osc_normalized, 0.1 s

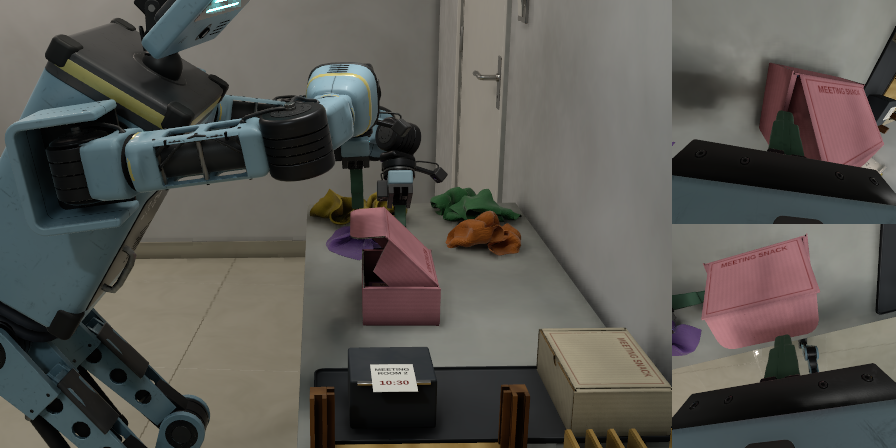R 472 3 208, 5 0 -100, 6 -100 1, 0. L 549 152 93, 4 -52 -85, 4 -85 52, 0. Base. Camera 553 -1576 662, -7 95 -30, 100 7 0

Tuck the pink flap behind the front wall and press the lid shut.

[0.000, 0.000, 0.000, 0.000, 0.000, 0.000, 1.00, 0.000, 0.000, 0.000, 0.000, 0.000, 0.000, 1.00, 0.000, 0.000, 0.000]
